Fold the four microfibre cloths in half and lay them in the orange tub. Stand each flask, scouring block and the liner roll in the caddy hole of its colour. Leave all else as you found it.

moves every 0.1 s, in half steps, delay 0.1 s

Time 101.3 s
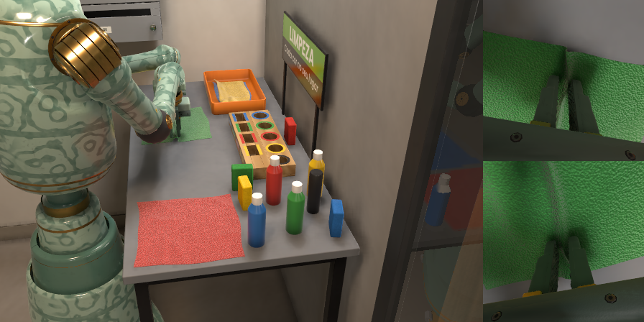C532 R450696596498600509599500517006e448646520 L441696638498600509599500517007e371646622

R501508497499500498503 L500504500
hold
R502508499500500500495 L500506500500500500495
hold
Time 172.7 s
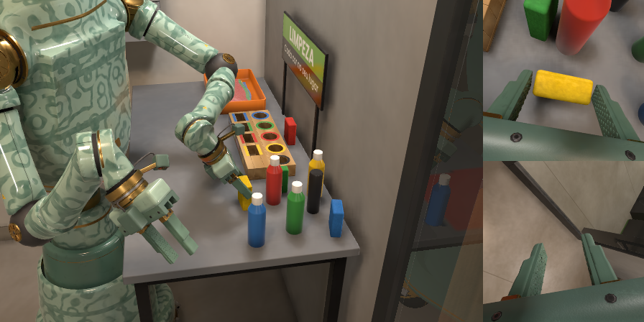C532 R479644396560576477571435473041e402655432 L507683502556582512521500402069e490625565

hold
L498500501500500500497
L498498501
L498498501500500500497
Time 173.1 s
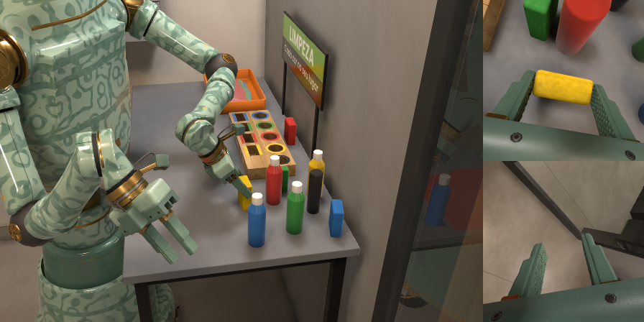C532 R479644396560576477571435473041e402655432 L507683502556582512521500402064e490626565

hold
L500500500500500500497
hold
L500500500500500500497
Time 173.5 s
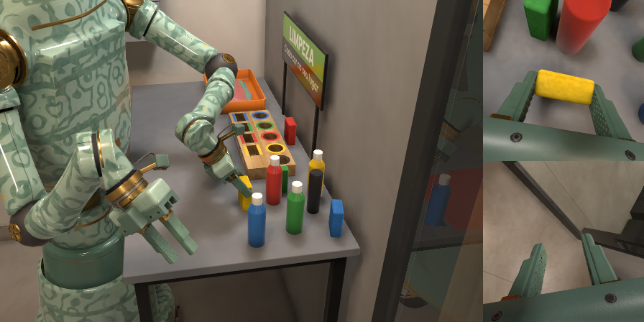C532 R479644396560576477571435473041e402655432 L507683502556582512521500402058e490625565

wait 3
L500500500500500500497
hold
hold
L498484501
L497468499
L497454499
L496448502
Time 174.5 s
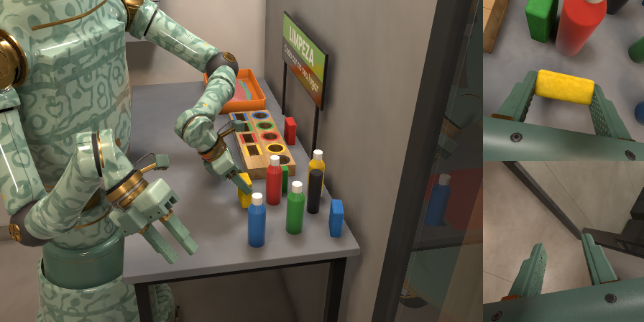C532 R479644396560576477571435473041e402655432 L507680502556582512521500402058e491624565

L496456511
L497470526
L495478554502500499500
L493484575502502499500
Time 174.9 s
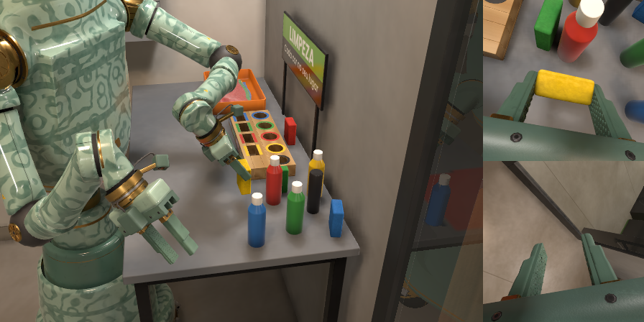C532 R479644396560576477571435473041e402655432 L506670505556582512521500402058e494620568

L494492586
L498496590
L502498584500500500500e485496590
L504500576500502500500
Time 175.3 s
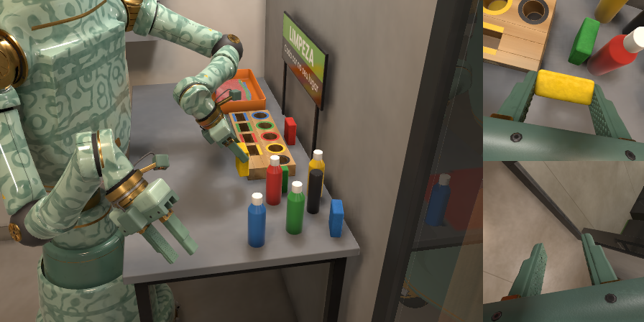C532 R479644396560576477571435473041e402655432 L505668522556582512520500402058e494617585

L508502574
L512502574
L518504572
L520504571
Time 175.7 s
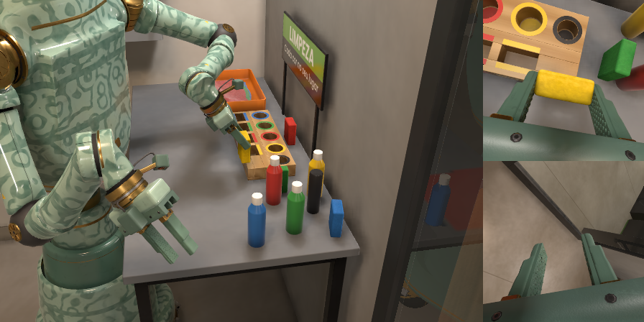C532 R479644396560576477571435473041e402655432 L507668539556582511519500402058e489615604

L521506565502502499500
L520506557
L514506542
L512504528
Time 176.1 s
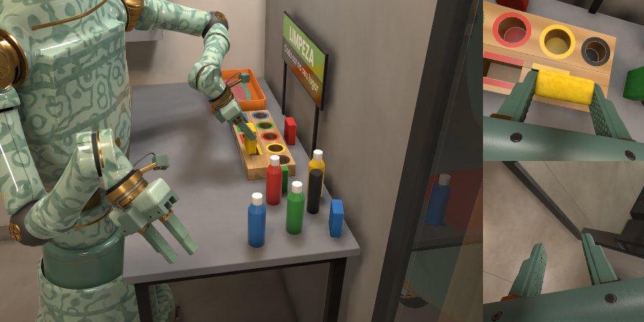C532 R479644396560576477571435473041e402655432 L511669553557582511518500402058e482609618

L507502514
hold
hold
hold
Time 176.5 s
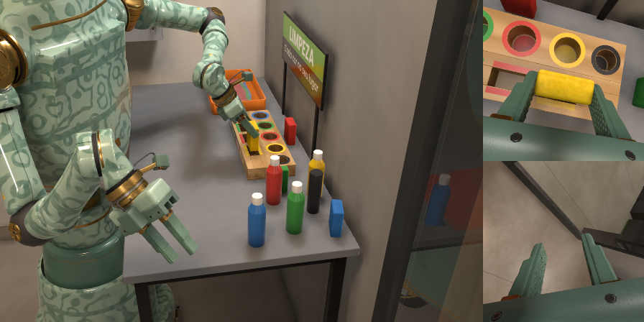C532 R479644396560576477571435473041e402655432 L513670557557582511518501402058e480608621

L500502500
L500506500498502501500
L499510498498504501500
L499510498
L499510498500502500500
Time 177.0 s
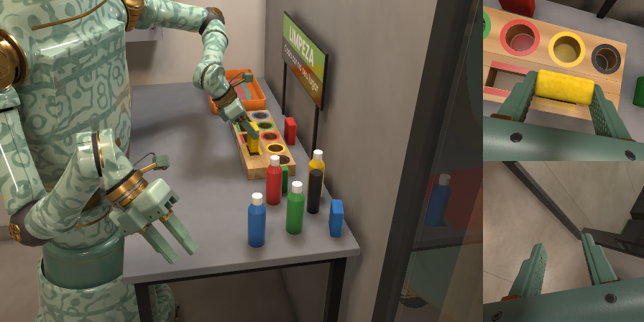C532 R479644396560576477571435473041e402655432 L513671557556582510517500401058e480608622

L500510500
L498510501
L498510501
L500510500
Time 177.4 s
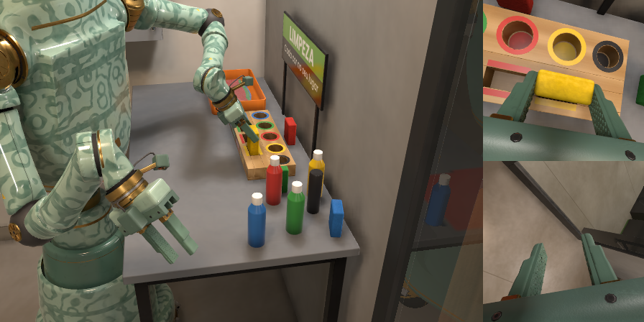C532 R479644396560576477571435473041e402655432 L513674557556582509516500401058e480609621

L500510500
L498510501
L498510501
L500510500
